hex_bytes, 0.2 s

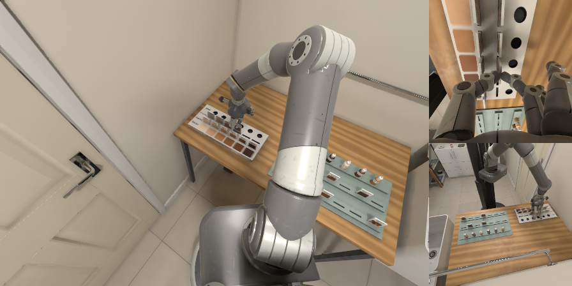R 124 791 642, 10 99 6, 57 -11 82, 0, tips 0 -13 175, 30 101 174, 0 10 178, -30 94 176. Base. Camera 893, 0 84 55, 100 0 0

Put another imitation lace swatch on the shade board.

809802827800800800FFC800800800800800800800800800800800800800800800
